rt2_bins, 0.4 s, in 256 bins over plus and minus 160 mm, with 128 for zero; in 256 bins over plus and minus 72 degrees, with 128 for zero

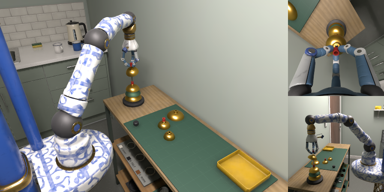R 529 283 256, 0 0 -100, -19 98 0, 11, tips 0 -15 145, 13 8 144, -9 5 144. Base. Camera -52 -680 706, 49 71 -51, 81 -58 -3

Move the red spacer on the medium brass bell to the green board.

0 109 72 137 128 127 117 255 128 130 127 127 127 127 128 129 129 128 128 128
